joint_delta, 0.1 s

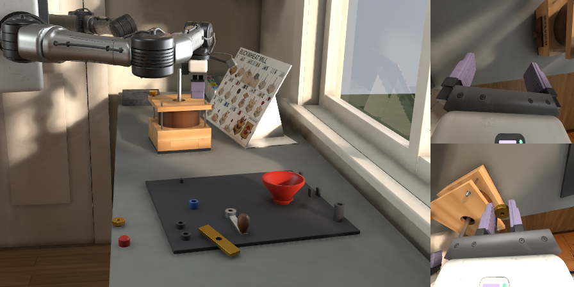R joints 87 47 -86 104 89 -93 76, 521 -228 198, 0 0 -100, -31 -95 0, 25. L joints 81 53 -83 131 62 -75 53, 467 165 200, 45 -23 -87, -45 -89 0, 94. Torso joints 349. Base. Camera -19 -1810 563, 34 89 -30, 94 -35 2

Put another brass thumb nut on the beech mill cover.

R509433500432501494506475 L503500502501504498499500 T498 B500500500
